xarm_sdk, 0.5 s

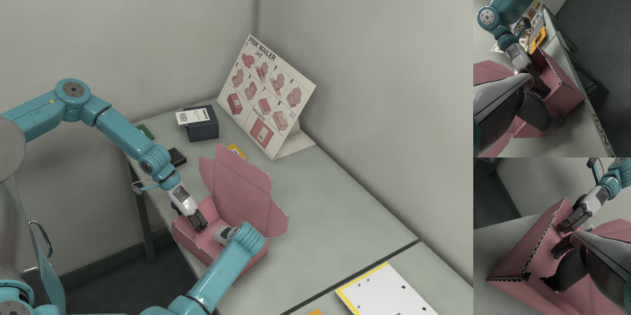R 586 -44 17, 29 6 -96, -19 98 1, 59, tips 14 14 124, 18 90 125, 4 84 125. L 524 97 32, 17 5 -98, -31 95 -1, 42, tips 16 -22 124, 21 -78 125, 4 -78 125. Base. Camera 224 -707 1037, 37 65 -66, 87 -49 0
right.set_servo_cartesian([585.7, -44.1, 17.2, 179.6, 17.2, -169.4])
right.set_gripper_position(520)
right.move_thumb(13.7, 13.5, 123.9)
right.move_index(18.3, 90.4, 124.6)
right.move_middle(3.8, 84.1, 125.0)
left.set_servo_cartesian([524.3, 96.8, 31.7, -179.7, 10.1, -161.6])
left.set_gripper_position(368)
left.move_thumb(15.7, -21.7, 123.7)
left.move_index(20.8, -78.0, 125.0)
left.move_middle(4.1, -78.4, 125.0)
base.move(0.0, 0.0, 0.0)

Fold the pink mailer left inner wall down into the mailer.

right.set_servo_cartesian([584.4, -48.7, -0.8, 181.3, 16.1, -168.8])
right.set_gripper_position(538)
right.move_thumb(15.1, 11.2, 124.6)
right.move_index(21.3, 87.4, 125.5)
right.move_middle(3.8, 84.3, 125.0)
left.set_servo_cartesian([526.0, 97.4, 30.4, -179.8, 10.1, -161.6])
left.set_gripper_position(355)
left.move_thumb(14.7, -19.0, 124.8)
left.move_index(21.1, -74.1, 125.5)
left.move_middle(4.2, -75.0, 125.0)
base.move(-0.1, 0.0, 0.0)
